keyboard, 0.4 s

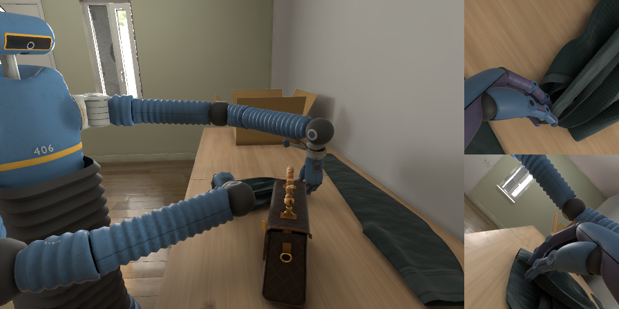R -53 421 760, -14 79 60, -18 -61 77, 4, tips 15 33 144, 23 51 142, 6 51 142, -10 49 139. L 241 417 860, -16 69 71, -16 -73 67, 2, tips 15 -33 144, 23 -50 142, 6 -51 142, -11 -45 137. Camera 1267, -1 33 94, 100 2 0

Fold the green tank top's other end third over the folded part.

R> a1 w2 x4 ring 1 -1 0 L> a1 f1 w2 x2
